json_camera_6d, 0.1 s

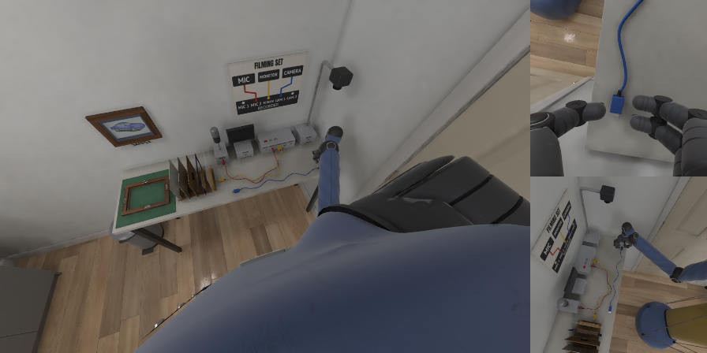R 353 -73 1113, 0 54 84, -43 -76 49, 33, tips 0 -29 159, 15 27 160, -15 27 160. Base. Camera 931, 0 -55 -84
{"arm": {"position": [0.353, -0.073, 1.113], "rotation": [-0.903, 0.361, -0.231, -0.429, -0.758, 0.491], "gripper": 0.033, "thumb": [0.000, -0.029, 0.159], "index": [0.015, 0.027, 0.160], "middle": [-0.015, 0.027, 0.160]}, "base": [0.000, 0.000, 0.000]}

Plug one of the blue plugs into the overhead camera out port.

{"arm": {"position": [0.354, -0.062, 1.129], "rotation": [-0.903, 0.362, -0.231, -0.429, -0.758, 0.491], "gripper": 0.034, "thumb": [0.000, -0.029, 0.159], "index": [0.015, 0.028, 0.160], "middle": [-0.015, 0.027, 0.160]}, "base": [0.000, 0.000, 0.000]}
